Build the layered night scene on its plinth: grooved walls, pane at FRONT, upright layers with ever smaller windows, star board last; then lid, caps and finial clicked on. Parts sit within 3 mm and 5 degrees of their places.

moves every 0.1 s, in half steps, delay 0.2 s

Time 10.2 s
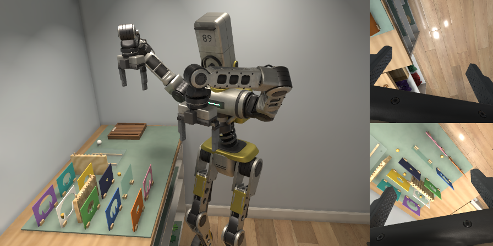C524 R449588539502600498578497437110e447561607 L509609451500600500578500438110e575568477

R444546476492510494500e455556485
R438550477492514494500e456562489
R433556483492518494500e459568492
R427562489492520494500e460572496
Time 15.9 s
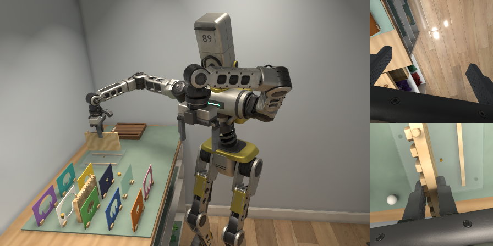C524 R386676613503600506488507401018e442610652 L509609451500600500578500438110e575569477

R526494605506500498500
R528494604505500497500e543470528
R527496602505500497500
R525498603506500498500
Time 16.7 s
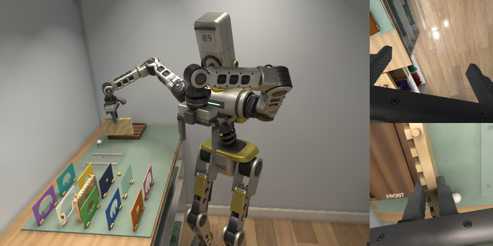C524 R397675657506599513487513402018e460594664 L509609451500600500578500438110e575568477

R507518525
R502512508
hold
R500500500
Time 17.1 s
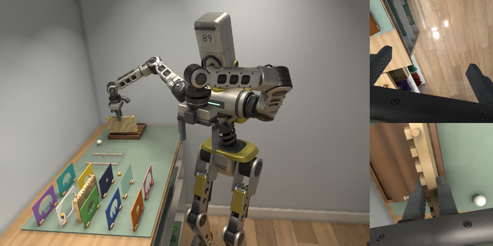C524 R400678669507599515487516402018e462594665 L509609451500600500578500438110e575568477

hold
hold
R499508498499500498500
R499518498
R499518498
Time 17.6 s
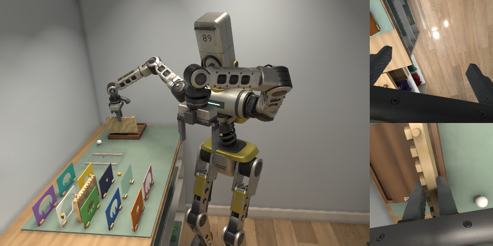C524 R400679669507599515487516402018e462594665 L509609450500600500578500438110e575568477

R499510498
hold
R501502498
R499502498498500499500
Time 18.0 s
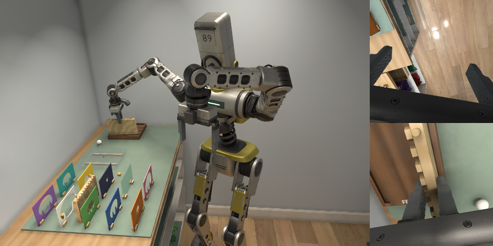C524 R400682669508599515487516402018e460595665 L509609450500600500578500438110e575568477

R500502500494500500500
R499502502489500499500
R498502507488500501500
R498502507488500503500
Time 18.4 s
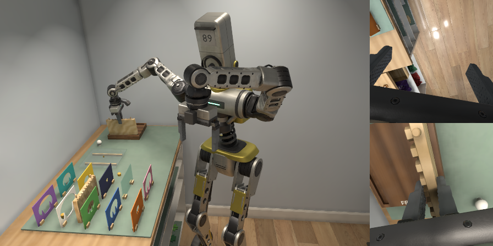C524 R400682669508599512487513402018e461595665 L509609450500600500578500438110e575568477

R498502507488500503500
R500504506491500505500
R501506504493500506500
R503504503494500508500
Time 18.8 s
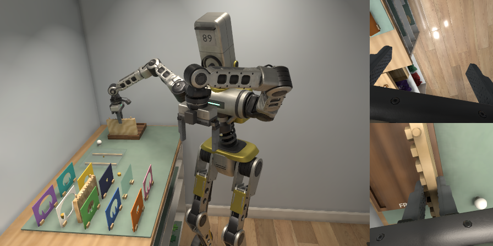C524 R400683671507600504487505401018e462597666 L509609451500600500578500438110e575568477

R503506503496500507500
R503504503497500505500
R502504501499500502500
hold
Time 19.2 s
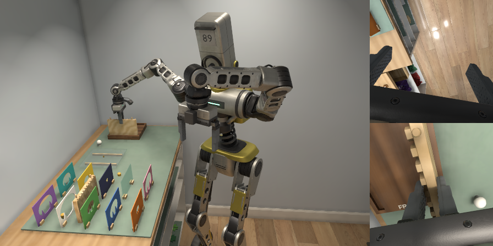C524 R401684672502600500486501401018e464597668 L510609450500600500578500438110e575568477

hold
R500502500500500500500
hold
hold
R500500500
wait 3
R500500500500500500520
hold
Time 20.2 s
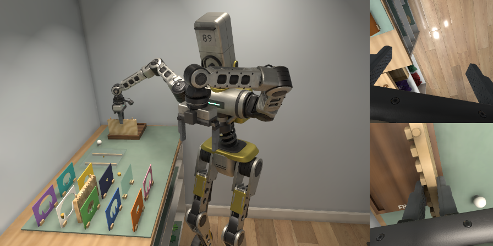C524 R401684672501600500486500401018e465597668 L509609450500600500578500438110e575568477

hold
hold
hold
R500486500
R500466500
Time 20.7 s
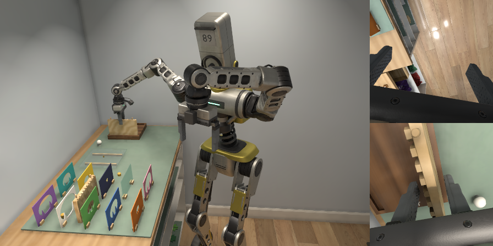C524 R401684672501600500486500401038e465597668 L509609450500600500578500438110e575568477

R502444493500502500500
R501430479500506500500
R501444448499516498500
R502472415498524494500
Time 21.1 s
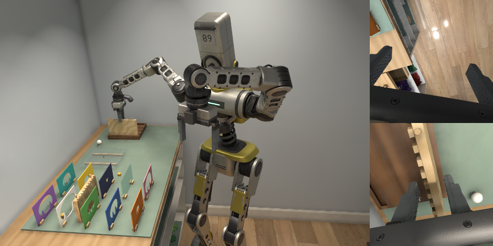C524 R401678671501600500486500401038e467594668 L509609451500600500578500438110e575568477

R503494394497528495500
R502502390497530495500
R502504392497532495500
R502506392498532494500
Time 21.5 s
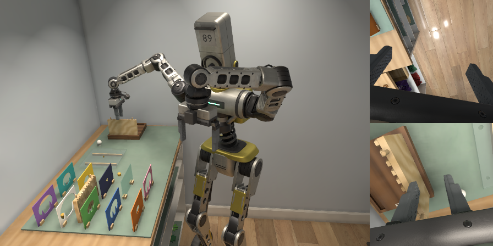C524 R402670655503600499471500404038e467589666 L509609450500600500578500438110e575568477

R500508390497530497500
R500508390497530497500e462520483
R498506393497530497500e458530482
R498506393497530497500
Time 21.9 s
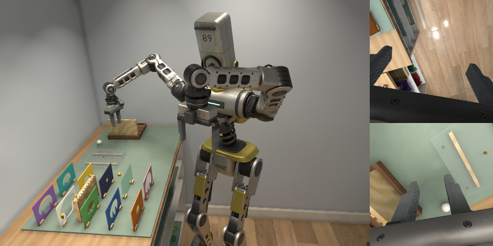C524 R402671629506600496448500415038e457591661 L509609450500600500578500438110e575568477

R498506391495530497500
R496508391495530497500
R496506391497530497500
R494506392497530497500
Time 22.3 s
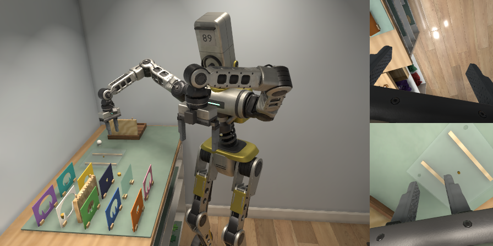C524 R402672609508599493432500427038e450596657 L509609450500600500578500438110e575568477

R494506392495530497500
R492508392495530497500
R491506390496530499500
R491506390496530499500
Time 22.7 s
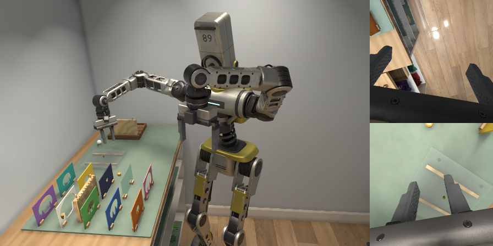C524 R401674585508599489418500443038e439611649 L509609450500600500578500438110e575568477

R490506391496528499500
R490506391495528497500
R488506392494528500500
R488506392494530500500e484528409
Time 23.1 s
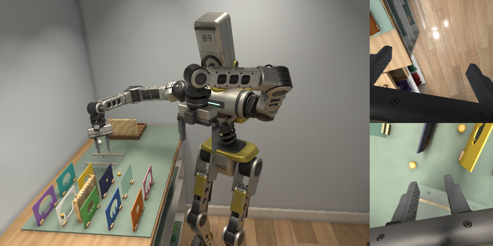C524 R399675562507599484407500462038e431629633 L509609450500600500578500438110e575568477

R486506392494530500500
R484506393496528501500
R484508393496528501500
R484506393494528502500
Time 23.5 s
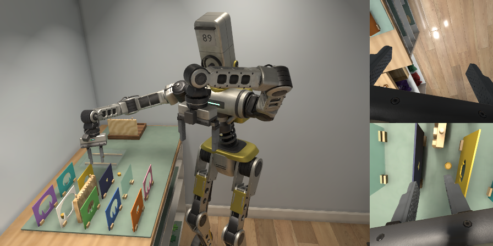C524 R396676538504598479401500483038e427636612 L509609451500600500578500438110e575568477

R484506403494526502500
R484504415494524502500
R487504437496518501500
R491504457498512501500
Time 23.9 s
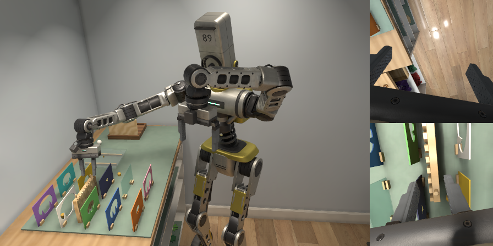C524 R393678516499597476400500503038e428637591 L509609450500600500578500438110e575568477

R494504479498506501500
R498500492
hold
hold
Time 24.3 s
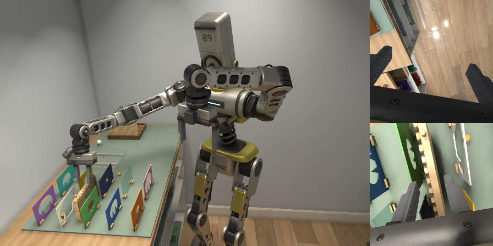C524 R391678506497597475401500513038e430635580 L509609450500600500578500438110e575568477

R499514502
R499530502
R501542502
R500544500
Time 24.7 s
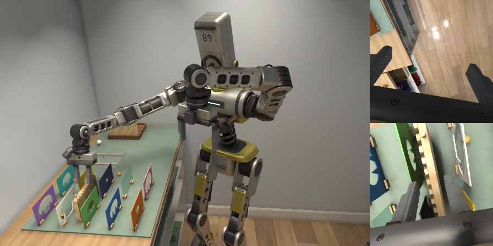C524 R391679506497597474401500513038e431635580 L509609450500600500578500438110e575568477

R500538500
R500526500500502500500
R500514500
hold
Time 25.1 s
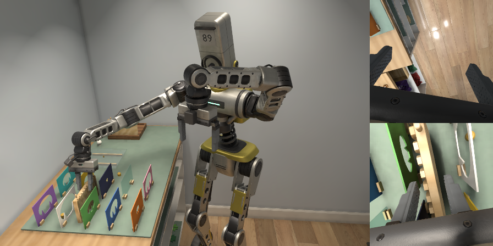C524 R391688506497597474401500513038e432639580 L509609450500600500578500438110e575568477

hold
R500498500500500500463
hold
hold
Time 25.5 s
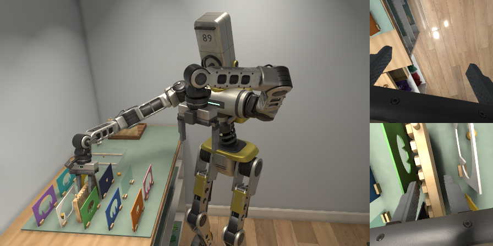C524 R391690506496597474401500514038e432639580 L509609450500600500578500438110e575568477

R500500500
R500498500
R500480500
R500458500
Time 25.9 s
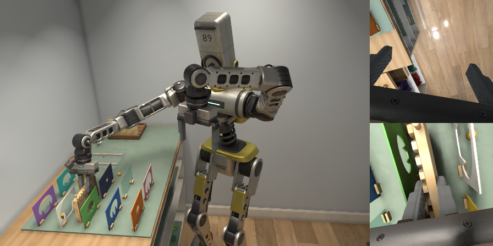C524 R391689506496597475401500514018e432639580 L509609450500600500578500438110e575568477

R499428504
R502406514500502500500
R503404536499508498500
R505416559499512498500
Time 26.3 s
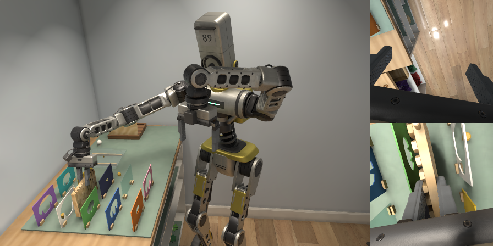C524 R391679507496597475401500515018e431636581 L509609450500600500578500438110e575568477

R505436581499518498500
R507454595497520497500
R507474604497522497500
R508484606499524496500e503504603
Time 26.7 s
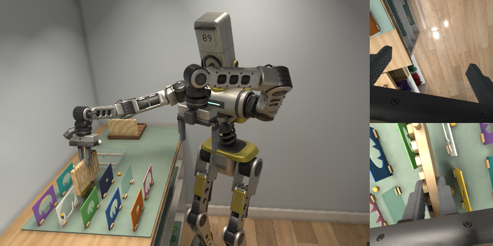C524 R392662520494597474403501525018e426632593 L509609450500600500578500438110e575568477

R508490608499524498500
R510492607499522498500
R510492607499522496500
R508490608499524496500
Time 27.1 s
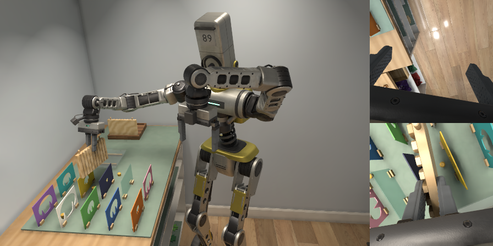C524 R393659543491596474409503541018e427632615 L509609450500600500578500438110e575568477

R506490608499524496500
R508490608499522498500
R510490607499522498500
R510490607499524498500
